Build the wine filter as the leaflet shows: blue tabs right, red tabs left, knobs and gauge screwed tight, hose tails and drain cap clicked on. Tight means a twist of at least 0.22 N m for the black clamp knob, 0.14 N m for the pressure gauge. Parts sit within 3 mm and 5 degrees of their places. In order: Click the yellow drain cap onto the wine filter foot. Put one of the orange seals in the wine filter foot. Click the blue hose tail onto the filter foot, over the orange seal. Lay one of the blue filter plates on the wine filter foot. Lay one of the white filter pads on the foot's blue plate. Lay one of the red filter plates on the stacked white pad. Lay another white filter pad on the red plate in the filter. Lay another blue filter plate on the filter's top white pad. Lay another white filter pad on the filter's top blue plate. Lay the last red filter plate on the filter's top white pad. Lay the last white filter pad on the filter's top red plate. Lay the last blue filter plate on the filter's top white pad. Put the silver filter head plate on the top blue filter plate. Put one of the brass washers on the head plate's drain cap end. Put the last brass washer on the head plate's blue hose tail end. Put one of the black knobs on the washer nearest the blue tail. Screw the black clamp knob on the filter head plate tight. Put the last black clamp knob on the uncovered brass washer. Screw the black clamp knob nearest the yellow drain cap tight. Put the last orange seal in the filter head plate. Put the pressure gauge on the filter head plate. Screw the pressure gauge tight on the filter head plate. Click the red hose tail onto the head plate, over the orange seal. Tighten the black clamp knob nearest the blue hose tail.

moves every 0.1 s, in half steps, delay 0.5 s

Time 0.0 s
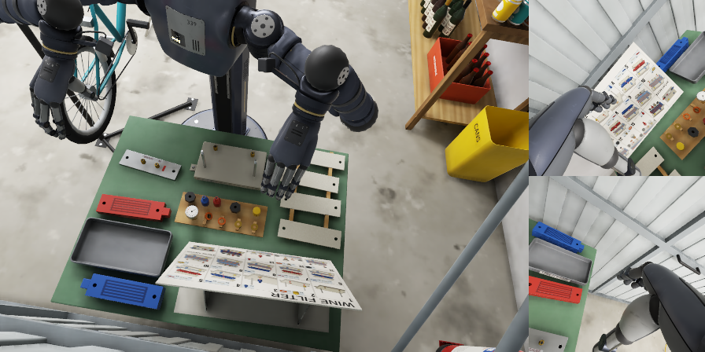C564 R405656362500600500457500410096t515488623i521606624m504606625r487607622l472604602e352636426 L519647328500600500543500590096t515512623i521394624m504394625r487393622l472396602e572661376

hold
B500500504
B500500513
B500500526
L504500501 B500500539
R506500500 B500500551
L504500501 B500500560
B500500567
L502500501 B500500573
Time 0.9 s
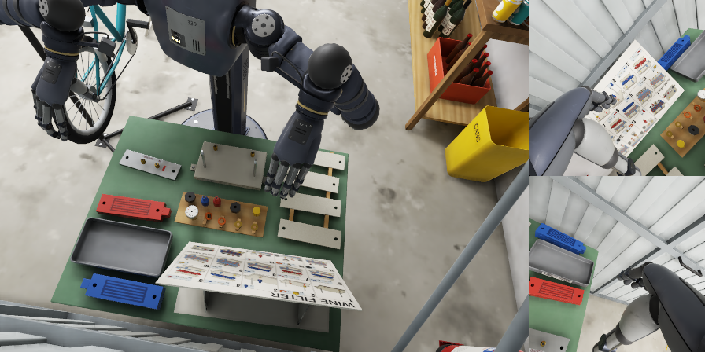C564 R409656360500600500460500408096t515488623i521606624m504606625r487607622l472604602e354636422 L524647330500600500540500592096t515512623i521394624m504394625r487393622l472396602e576661380

R500498500 B500500577
B500500577
R502500501 B500500575
B500500572
